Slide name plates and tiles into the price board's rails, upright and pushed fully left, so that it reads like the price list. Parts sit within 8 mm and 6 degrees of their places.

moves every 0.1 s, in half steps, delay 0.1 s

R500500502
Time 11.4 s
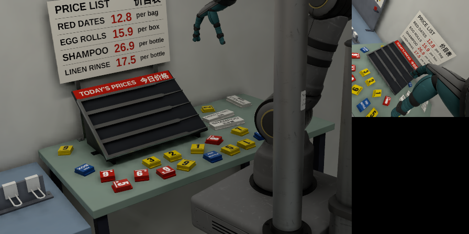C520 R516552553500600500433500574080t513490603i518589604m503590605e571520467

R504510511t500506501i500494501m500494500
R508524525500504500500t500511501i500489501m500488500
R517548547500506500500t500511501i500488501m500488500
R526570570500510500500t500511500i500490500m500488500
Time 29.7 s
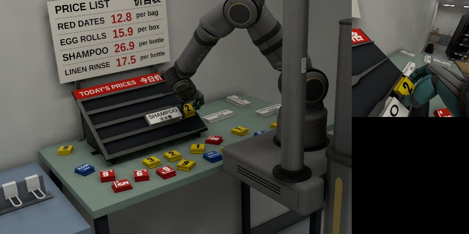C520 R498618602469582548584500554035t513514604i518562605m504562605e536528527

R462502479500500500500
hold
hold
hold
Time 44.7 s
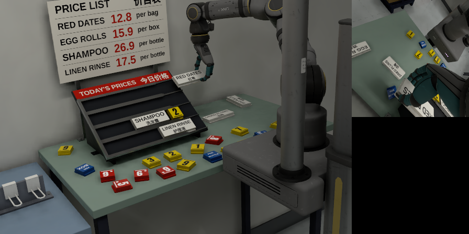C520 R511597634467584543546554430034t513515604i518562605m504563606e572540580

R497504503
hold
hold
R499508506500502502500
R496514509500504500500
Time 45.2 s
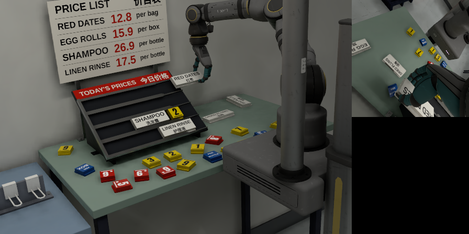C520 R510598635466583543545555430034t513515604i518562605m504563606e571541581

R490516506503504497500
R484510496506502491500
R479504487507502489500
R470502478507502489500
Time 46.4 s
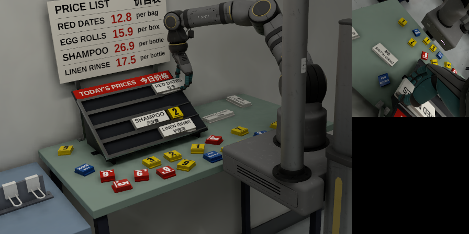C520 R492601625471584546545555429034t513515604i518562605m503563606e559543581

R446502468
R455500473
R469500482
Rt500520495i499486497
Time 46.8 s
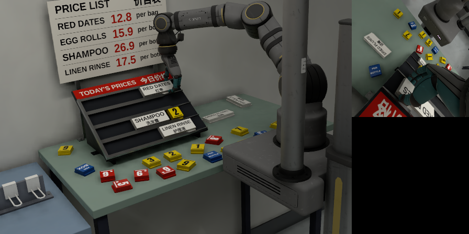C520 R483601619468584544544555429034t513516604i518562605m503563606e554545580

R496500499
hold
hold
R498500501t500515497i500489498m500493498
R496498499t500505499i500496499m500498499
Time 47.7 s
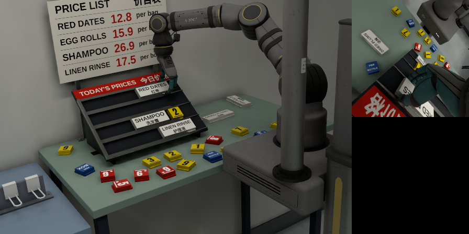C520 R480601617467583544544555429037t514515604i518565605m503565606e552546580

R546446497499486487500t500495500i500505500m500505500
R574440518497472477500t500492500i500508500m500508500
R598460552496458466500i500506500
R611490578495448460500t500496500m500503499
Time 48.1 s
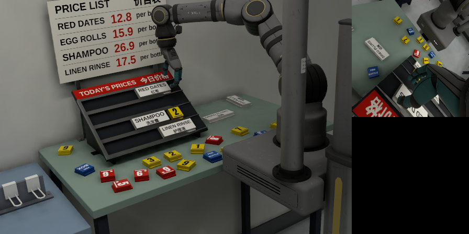C520 R486593616469585542553552433047t513510604i518569606m503569606e554542578

R615520595494442457500
R613536601494438457500
R609548604493438461500
R606556606492438463500
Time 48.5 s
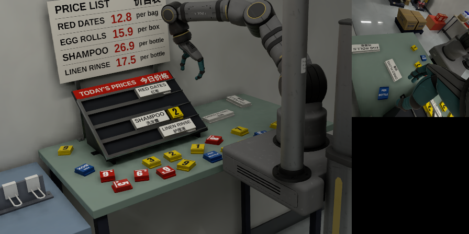C520 R505594630478593530582534454054t513506604i518572606m503572605e556545581

R604564607491438467500
R600568606489438469500
R598572606488438472500
R597576603488438474500
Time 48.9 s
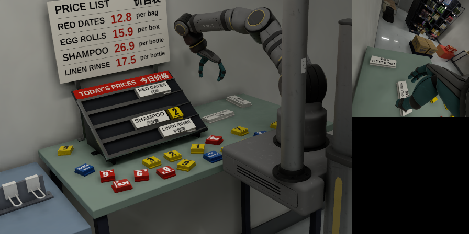C520 R523604648488598518598515486054t513506604i518572606m503572605e558551586

R593582602487438478500
R589584600486440480500
R577586589487446485500
R566582576489456487500
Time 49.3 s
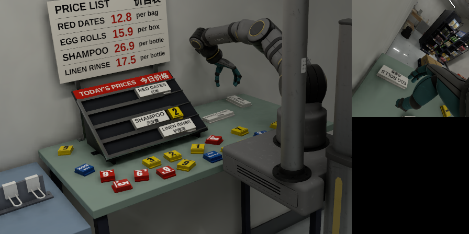C520 R539618665497600507598502521054t513506604i518572606m503572605e561560590

R545572552494470492500
R527558531497482495500
R511536515
R504516507500496498500
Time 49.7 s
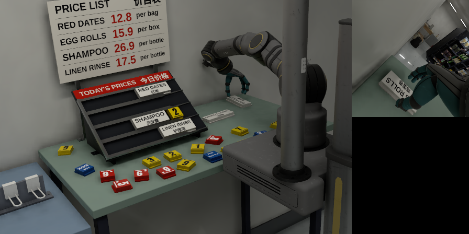C520 R548630675502600501592498540054t513506604i518572606m503572605e562570593

hold
R500500500
hold
hold
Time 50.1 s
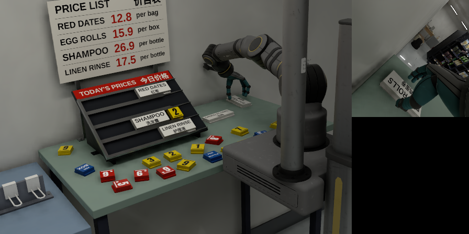C520 R549633676503600501591497542054t513506604i518572606m503572605e561572593

hold
R500512500t500507500i500496500m500495500
R502522499
R502524499i500496500m500495500
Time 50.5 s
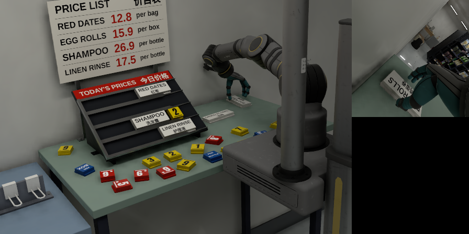C520 R549634675502600501591497542050t513508604i518571606m503570605e561572593

R502518499t499505500i500495500m500495500
Rt499504500i500495500m500495500
Ri500495500m500495500
Rt500504500i500494500m500498500
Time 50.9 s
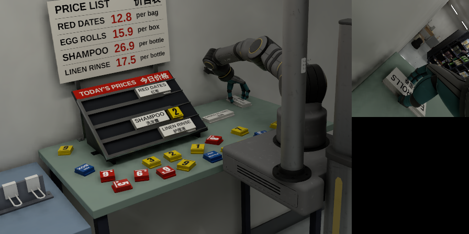C520 R549636675503600501591497542039t513514604i518565606m503565605e561573594

Rt500499500i500499500m500500501
Rt501507499i500496499m500498499
Rt501515497i499491498m500495499
R499490498t502521495i499487497m500493498
R497470495500502502500
R487446478505514505500t502521495i500486497m500492498
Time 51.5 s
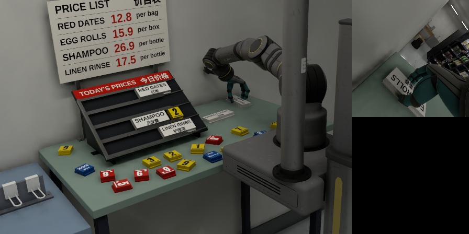C520 R549636675502600501591497542035t513516604i517563605m503563605e562573594

R471426450510534509500
R451418420517554514500
R438418397520570521500t501520495
R429424384518578527500
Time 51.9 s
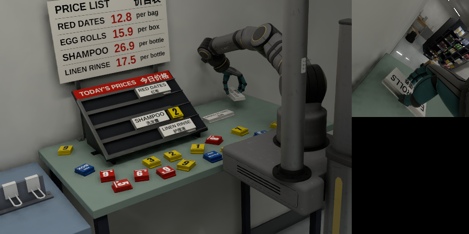C520 R543624666497600508598501522035t513515604i518563605m503563605e563563592

R427428377517584533500
R421434374513584538500
R422440372513586542500e530436468
R418446371509584547500e537438464
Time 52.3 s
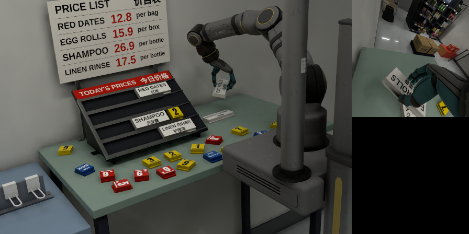C520 R530612646485596524595521476035t513516604i518563605m503563605e566550587

R418452371508584551500e541438458
R421464382506576553500
R427482400503566548500
R442500433499548537500
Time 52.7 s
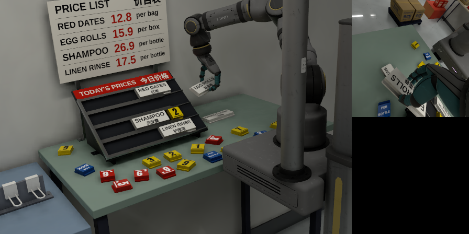C520 R516604626472588540564548439035t512516604i518563605m503563605e573539580

R461512464498528524500
R478516489499514514500
hold
hold
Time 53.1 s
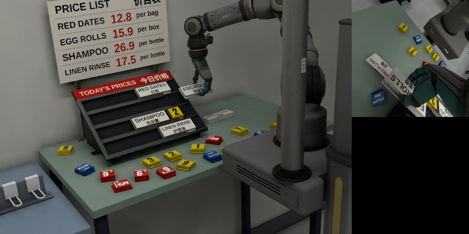C520 R509606620468583545545555430035t512516604i518563605m503563605e575536577

hold
hold
R495506505499506498500
R490514506497512495500
R485516503503510488500
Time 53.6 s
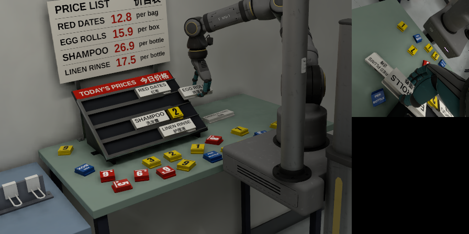C520 R508607620469584545544555429035t512516604i518563605m503563605e575536577

R482510496508506483500
R477504486512502482500
R468502478512502482500
R458502471510502486500
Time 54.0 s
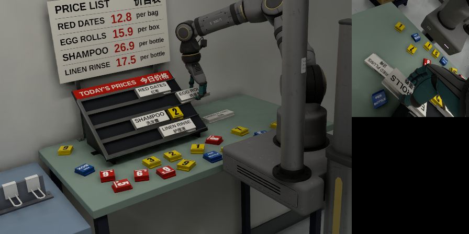C520 R505609619478584550546554429035t512516604i518563605m503563605e569538578

R448502467
R444502466497500503500
R448502469491498512500
R451502472490496516500
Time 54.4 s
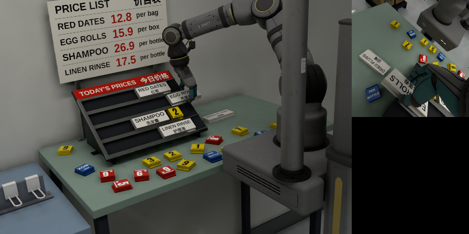C520 R498609614482583552548554430035t513515604i518563605m503563605e561539578

R457502475490496514500
R460502476493496511500
R468500480
hold
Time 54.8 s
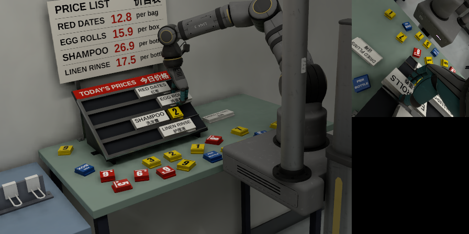C520 R489610609473584547544554428034t513516604i518563605m503563605e559541579

R489500495
hold
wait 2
R498500500t500515497i499490498m501494499
R496500499t500505500i500497500m500498500
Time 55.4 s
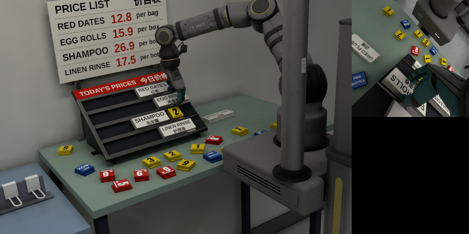C520 R487609608473584546544554428034t513516604i518563605m503563605e558541579

R495498497t500499500i500501500m500501500
R499496498500500502500t500498500i500501500
R520488503507500506500t500498500i500502500m500502500
R545478511516500510500t499497500i500502500m500502500
